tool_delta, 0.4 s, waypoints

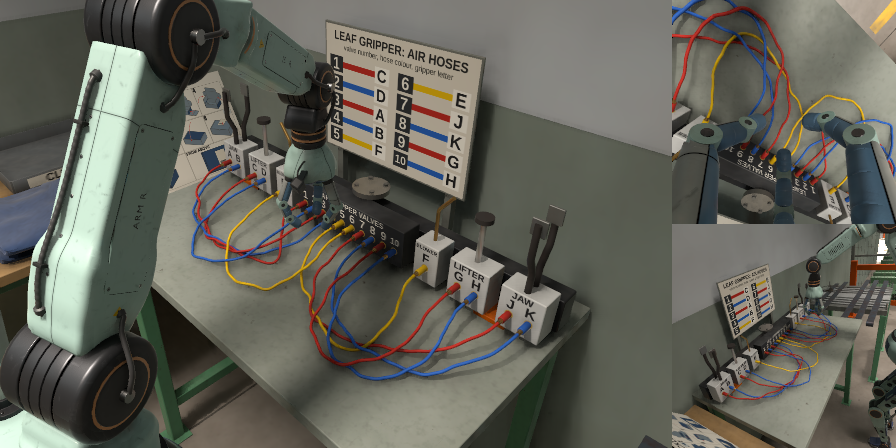R -44 542 860, 2 100 0, -76 1 65, 44, tips 0 -30 147, 27 15 146, -26 15 147. Base. Camera 752, 0 54 84, 100 0 0

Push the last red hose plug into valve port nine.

done
